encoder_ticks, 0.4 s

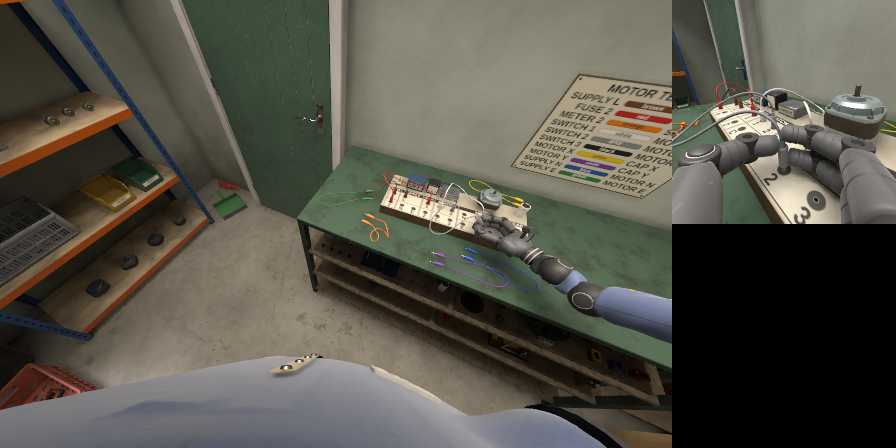R joints 69 76 -119 105 34 10 168, 757 -422 88, 79 59 -17, 57 -81 -12, 3, tips 0 -16 159, 15 5 160, -15 15 161. Torso joints 782. Base. Camera 128 6 751, 61 12 -79, 19 -98 -1
2835,2912,691,3238,2440,2162,3964,3,0,-16,159,15,5,160,-15,15,161,782,0,0,2048

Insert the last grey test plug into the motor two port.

2831,2909,691,3234,2445,2163,3964,0,0,-1,150,15,-7,153,-15,1,154,781,0,0,2048
